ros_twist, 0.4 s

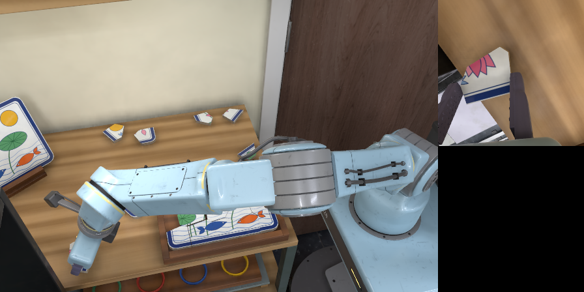R 740 -5 897, 38 -15 -91, -36 -93 0, 56. Base. Camera 568 486 1648, -14 -67 -73, -98 21 -1

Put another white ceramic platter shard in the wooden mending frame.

twist: {linear: {x: -0.131, y: -0.069, z: 0.050}, angular: {x: 0.01, y: 0.02, z: 0.92}}
gripper: {position: 0.051}
cmd_vel: {linear: {x: 0.000, y: 0.000}, angular: {z: 0.000}}
